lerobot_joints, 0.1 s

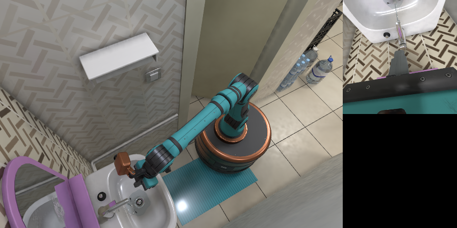R joints -16 14 72 -10 65 18, 869 195 1112, 52 0 -85, 0 100 0, 0. Camera 829 424 2103, -22 -41 -88, -88 47 0
{"j1.pos": -16.3, "j2.pos": 13.6, "j3.pos": 71.6, "j4.pos": -9.7, "j5.pos": 64.8, "j6.pos": 17.8, "grip.pos": 0}

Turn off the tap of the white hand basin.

{"j1.pos": -15.5, "j2.pos": 17.1, "j3.pos": 71.6, "j4.pos": -12.5, "j5.pos": 53.3, "j6.pos": 19.4, "grip.pos": 0}
